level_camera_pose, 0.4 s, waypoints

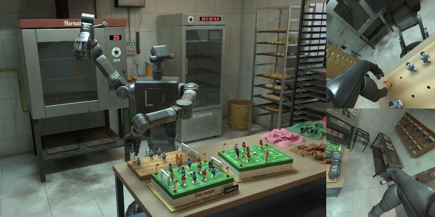R -418 166 1681, 0 100 0, -12 0 -99, 96, tips 15 -12 123, 21 106 124, 4 106 125, -13 107 122, -28 104 102. L -162 664 1538, -6 100 -3, 44 0 -90, 31, tips 15 -24 124, 23 -70 126, 6 -70 125, -10 -40 66, -22 -39 60. Base. Camera 756, 0 26 96, 100 1 0
R395542670500600500488500401096t500500500i500500500m500500500r500500500l500500500 L460666635494600497544500410031t500500500i500500500m500500500r500500500l500500500 B500500500

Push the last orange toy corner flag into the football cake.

L459673635493600497545500411022t500496500i500506500m500505500l501500500
